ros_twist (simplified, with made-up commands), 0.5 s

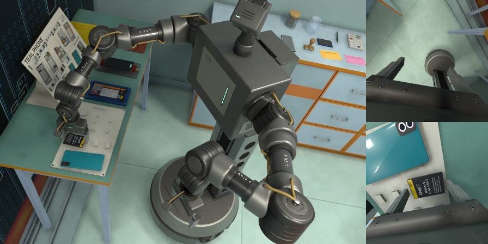R 623 -208 830, 0 -1 -100, 80 -60 0, 94. L 408 335 1039, 0 0 -100, 0 -100 0, 110. Base. Camera 738 650 2011, -39 -50 -77, -88 46 15

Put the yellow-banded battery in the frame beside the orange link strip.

right_twist: {linear: {x: 0.001, y: 0.000, z: -0.004}, angular: {x: 0.02, y: 0.00, z: 0.00}}
right_gripper: {position: 0.079}
left_twist: {linear: {x: 0.000, y: 0.000, z: 0.000}, angular: {x: 0.00, y: 0.00, z: 0.00}}
left_gripper: {position: 0.110}
cmd_vel: {linear: {x: 0.000, y: 0.000}, angular: {z: 0.000}}
